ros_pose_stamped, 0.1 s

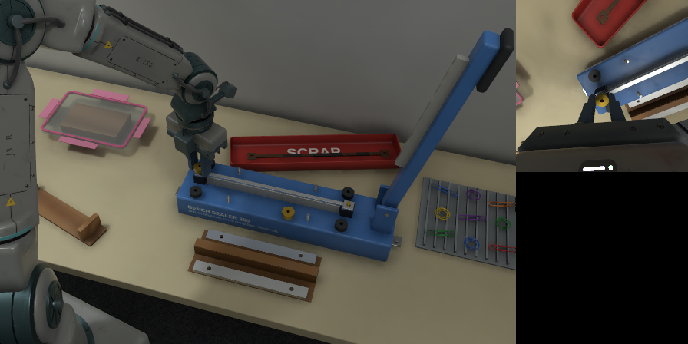R 501 -28 98, 1 0 -100, -17 -99 0, 23. Base. Camera -138 -466 951, 60 29 -75, 45 -89 2
pose: {position: {x: 0.5014, y: -0.0282, z: 0.0979}, orientation: {x: -0.996, y: 0.086, z: -0.005, w: 0.001}}
gripper: {position: 0.0233}
base: {forward: 0.0000, left: 0.0000, turn_left: 0.000}

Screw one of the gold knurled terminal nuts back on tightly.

pose: {position: {x: 0.5002, y: -0.0297, z: 0.0978}, orientation: {x: -0.994, y: 0.111, z: -0.005, w: 0.001}}
gripper: {position: 0.0000}
